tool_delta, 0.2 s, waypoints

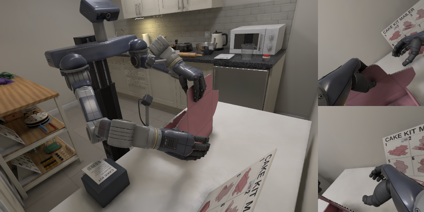R 77 358 467, 54 50 68, 78 1 -63, 57, tips 15 11 125, 21 83 125, 4 83 126, -13 83 122, -27 85 109. L 102 287 608, 16 98 -13, -76 21 62, 1, tips 15 -36 125, 21 -53 126, 4 -52 126, -13 -52 122, -28 -54 110. Base. Camera 546, -5 45 89, 99 11 0

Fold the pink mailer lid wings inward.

R481491519500498500501t500500500i500500500m500499500r500500500 L500501505500500500499t503468485i499513493m500506496r501505498l501501499 B500500500
